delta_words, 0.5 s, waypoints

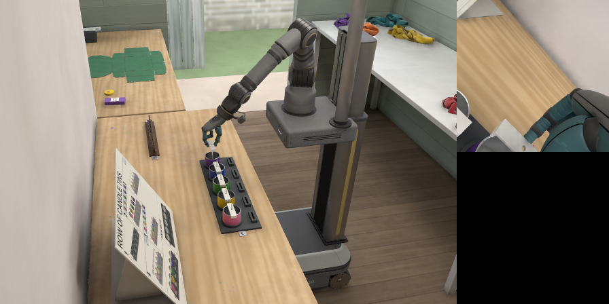R -51 870 1446, 0 100 0, -98 0 -22, 6, tips 13 26 104, 13 52 105, 5 38 53. Base. Camera 971, 1 53 85, 100 -1 0

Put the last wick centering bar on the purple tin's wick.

R right 2 down 5 tipnear 1 cw 1 tipright 1 close 6t501509497i501491497m500500501
